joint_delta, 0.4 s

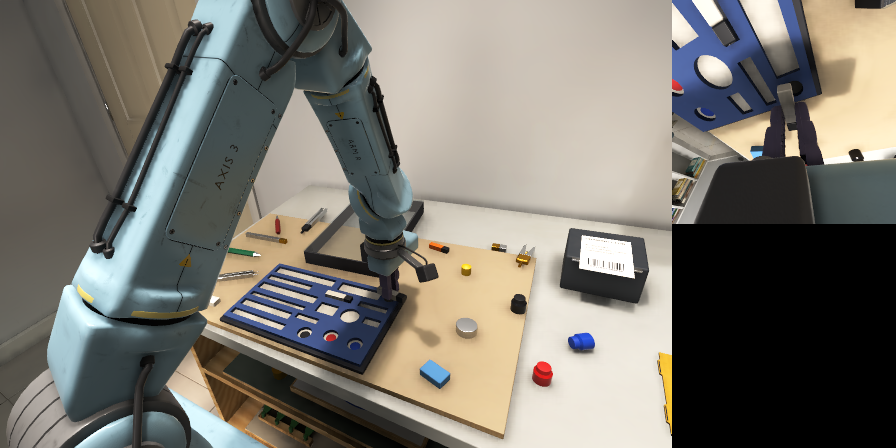R joints 14 35 8 119 -20 31 -86, 497 -61 60, 0 -1 -100, 99 -15 0, 12. Torso joints 502. Base. Camera 16 -303 499, 72 50 -48, 51 -85 -12

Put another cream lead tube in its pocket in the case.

R486489518554477453477488
